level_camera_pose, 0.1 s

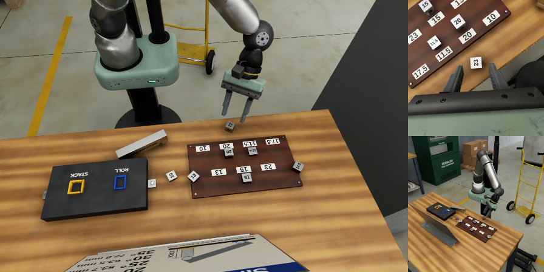R 93 574 450, -21 87 -45, -90 0 43, 48. Camera 1446, 1 84 54, 100 -1 0
R523644362479587455410500543048

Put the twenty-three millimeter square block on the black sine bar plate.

R522648360
